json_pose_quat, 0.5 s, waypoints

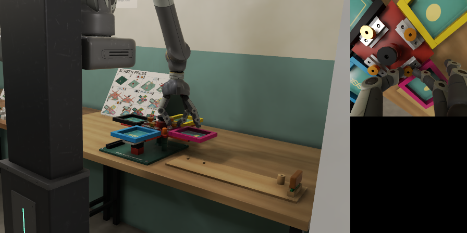R 538 44 925, 0 0 -100, 71 -71 0, 19, tips 0 -23 175, 30 98 176, 0 19 177, -30 95 176. Base. Camera -595 -775 1267, 79 57 -22, 59 -80 5
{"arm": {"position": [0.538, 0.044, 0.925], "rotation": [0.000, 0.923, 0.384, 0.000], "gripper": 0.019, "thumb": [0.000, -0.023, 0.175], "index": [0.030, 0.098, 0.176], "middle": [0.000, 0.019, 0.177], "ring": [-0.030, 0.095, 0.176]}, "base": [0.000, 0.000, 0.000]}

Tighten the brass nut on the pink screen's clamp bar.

{"arm": {"position": [0.538, 0.044, 0.924], "rotation": [0.000, 0.926, 0.378, -0.001], "gripper": 0.029, "thumb": [0.000, -0.028, 0.175], "middle": [0.000, 0.023, 0.178]}}
